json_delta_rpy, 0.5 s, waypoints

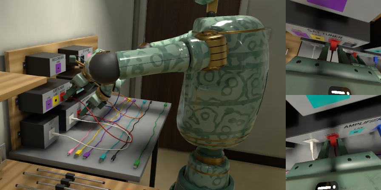R 588 -30 61, 67 -1 -74, -1 -100 1, 29. L 588 121 187, 67 0 -74, -1 -100 0, 29. Base. Camera 83 1109 531, 19 -94 -29, -97 -22 7

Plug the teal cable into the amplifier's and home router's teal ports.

{"right": {"position": {"x": -45.0, "y": -22.4, "z": 46.0}, "rotation": {"roll": 0.0, "pitch": 0.1, "yaw": -4.5}}, "left": {"position": {"x": -48.9, "y": 6.6, "z": 36.3}, "rotation": {"roll": 0.0, "pitch": 0.3, "yaw": 5.2}}, "base": {"forward": 0.1, "left": 0.0, "turn_left": 0.0}}
